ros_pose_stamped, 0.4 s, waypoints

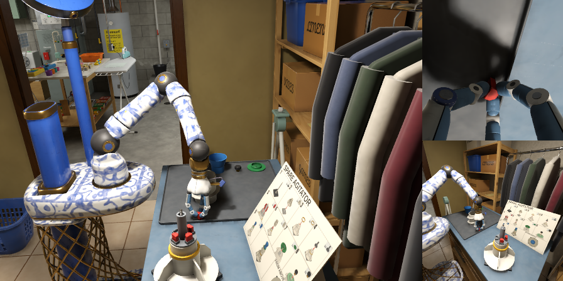R 422 -166 32, -5 -14 -99, -33 -93 15, 10, tips 0 -13 146, 11 7 146, -11 7 146. Base. Camera 457 -1264 803, 2 92 -39, 100 -4 -4
pose: {position: {x: 0.4224, y: -0.1664, z: 0.0321}, orientation: {x: 0.983, y: -0.170, z: -0.012, w: 0.075}}
gripper: {position: 0.0098}
thumb: {thumb_x: 0.0000, thumb_y: -0.0131, thumb_z: 0.1462}
index: {index_x: 0.0110, index_y: 0.0067, index_z: 0.1461}
middle: {middle_x: -0.0108, middle_y: 0.0068, middle_z: 0.1460}
base: {forward: 0.0000, left: 0.0000, turn_left: 0.000}

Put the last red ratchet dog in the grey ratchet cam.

pose: {position: {x: 0.3972, y: -0.2226, z: 0.1276}, orientation: {x: 0.996, y: -0.060, z: -0.007, w: 0.062}}
gripper: {position: 0.0000}
thumb: {thumb_x: 0.0000, thumb_y: -0.0004, thumb_z: 0.1393}
index: {index_x: -0.0049, index_y: -0.0029, index_z: 0.1362}
middle: {middle_x: 0.0048, middle_y: -0.0026, middle_z: 0.1362}
base: {forward: -0.0001, left: -0.0001, turn_left: 0.000}
